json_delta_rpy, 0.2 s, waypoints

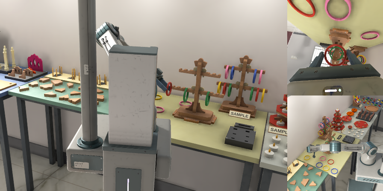R 565 -111 132, -40 -73 -55, 92 -31 -25, 76. Base. Camera -1018 -86 692, 93 6 -36, 8 -100 4

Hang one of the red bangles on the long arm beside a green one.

{"arm": {"position": {"x": -7.2, "y": -21.1, "z": -1.3}, "rotation": {"roll": 0.4, "pitch": 0.3, "yaw": 0.0}, "grip": 0.65}}
